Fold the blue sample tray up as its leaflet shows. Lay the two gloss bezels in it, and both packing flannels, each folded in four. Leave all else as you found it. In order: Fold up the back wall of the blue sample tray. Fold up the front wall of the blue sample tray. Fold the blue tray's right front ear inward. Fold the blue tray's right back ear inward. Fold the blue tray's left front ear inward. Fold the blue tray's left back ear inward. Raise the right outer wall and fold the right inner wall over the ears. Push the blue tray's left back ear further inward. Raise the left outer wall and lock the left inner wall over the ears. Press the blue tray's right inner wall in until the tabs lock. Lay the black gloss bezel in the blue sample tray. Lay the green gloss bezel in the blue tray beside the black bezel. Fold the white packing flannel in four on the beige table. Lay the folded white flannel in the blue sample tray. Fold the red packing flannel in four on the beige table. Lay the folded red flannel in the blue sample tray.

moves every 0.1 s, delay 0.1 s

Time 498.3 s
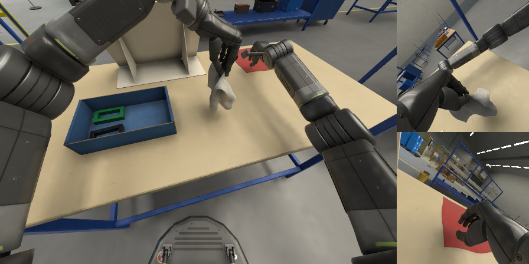C555 R563585414501587550503450587015t515532624i521562625m504562626r488563622l473565609e582567294 L518553338514599503403514480000t516463625i521449626m504453625r487453622l473451610e426536295 E500539

hold
hold
hold
hold
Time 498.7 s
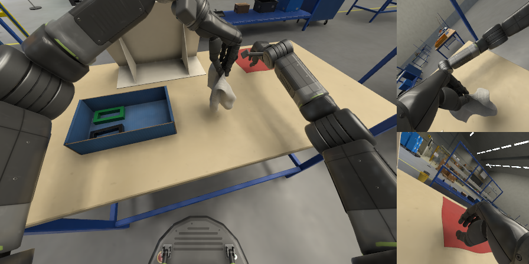C555 R563585414501587550503450587015t515532624i521562625m504562626r488563622l473565609e582567294 L518553338514599503403514480000t516463625i521449626m504453625r487453622l473451610e426536295 E500539

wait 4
L492498498500499499500
L484498497500499498500
L476498497500499497500
L473499496501500497500
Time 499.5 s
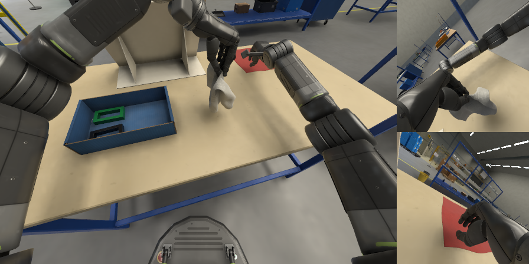C555 R563585414501587550503450587015t515532624i521562625m504562626r488563622l473565609e582567294 L515553338515599504403515480000t516463625i521449626m504453625r487453622l473451610e423537294 E500539

L472499495501500497500
L472500495501500497500
L472501494500499497500e473508490
L473502494500499496500
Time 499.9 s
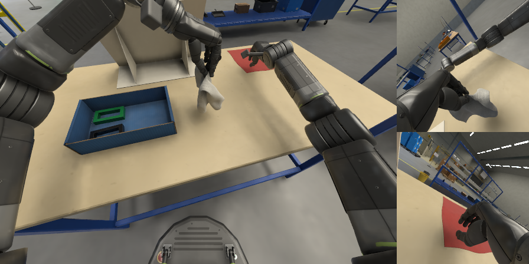C555 R563585414501587550503450587015t515532624i521562625m504562626r488563622l473565609e583567294 L505553337519598505404520480000t516462625i521449626m504453625r487453622l473451610e414540291 E500539

L473502494
L473502494501500497500
L473503494501499497500
L473504494500499496500
